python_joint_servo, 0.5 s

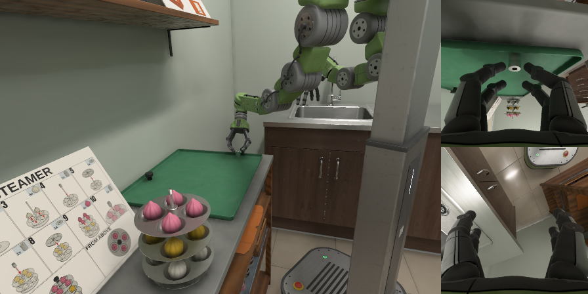R joints 24 -33 93 58 106 163 -8, 410 -343 211, 0 0 -100, 0 100 0, 126, tips 18 -74 147, 18 74 147, -18 74 147, -18 -74 147. L joints -21 28 16 44 88 157 160, 492 139 48, -32 51 -80, -85 -53 0, 29, tips 19 23 146, 18 -23 147, -18 -23 146, -18 22 146. Torso joints 759. Base. Camera -342 1002 490, 70 -63 -33, -68 -73 -5
right.servo_j([0.417, -0.578, 1.629, 1.009, 1.854, 2.853, -0.134])
right.gripper.move(0.126)
right.move_thumb(0.018, -0.074, 0.147)
right.move_index(0.018, 0.074, 0.147)
right.move_middle(-0.018, 0.074, 0.147)
right.move_ring(-0.018, -0.074, 0.147)
left.servo_j([-0.364, 0.490, 0.271, 0.760, 1.543, 2.733, 2.796])
left.gripper.move(0.029)
left.move_thumb(0.019, 0.023, 0.146)
left.move_index(0.018, -0.023, 0.147)
left.move_middle(-0.018, -0.023, 0.146)
left.move_ring(-0.018, 0.022, 0.146)
torso.move(0.759)
base.move(0.000, 0.000, 0.000)

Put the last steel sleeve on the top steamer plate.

left.servo_j([-0.364, 0.505, 0.226, 0.781, 1.580, 2.694, 2.834])
left.gripper.move(0.030)
left.move_index(0.018, -0.022, 0.147)
left.move_middle(-0.018, -0.022, 0.146)
